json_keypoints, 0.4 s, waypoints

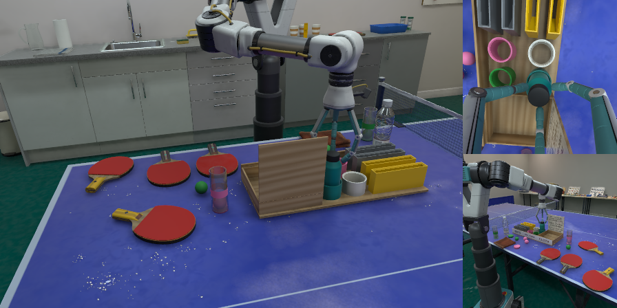R 621 -245 140, 0 0 -100, 71 -71 0, 49, tips 0 -31 199, 27 15 199, -27 15 199. Base. Camera 1212 -918 576, -78 45 -44, 52 85 -4
{"arm": {"points": [621.5, -245.2, 260.1, 596.9, -221.1, 140.2, 645.7, -269.6, 140.1], "thumb": [0.0, -30.7, 198.8], "index": [26.6, 15.4, 199.4], "middle": [-27.0, 15.4, 199.2]}, "base": [0.0, 0.0, 0.000]}

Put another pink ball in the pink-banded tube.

{"arm": {"points": [620.6, -245.0, 271.2, 596.4, -221.0, 151.0, 645.5, -269.5, 151.3], "thumb": [0.0, -30.9, 199.8], "index": [26.7, 15.6, 199.3], "middle": [-27.1, 15.6, 199.1]}, "base": [0.1, 0.1, 0.001]}
